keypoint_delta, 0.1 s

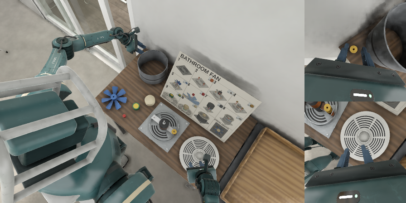R 164 966 86, -5 88 46, 100 0 9, 37. L -89 1005 757, 64 76 3, 5 0 -100, 39. Base. Camera 1051, -3 92 38, 100 4 0

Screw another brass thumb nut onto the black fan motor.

R500500500 L503514501501500501501500501 B500500500
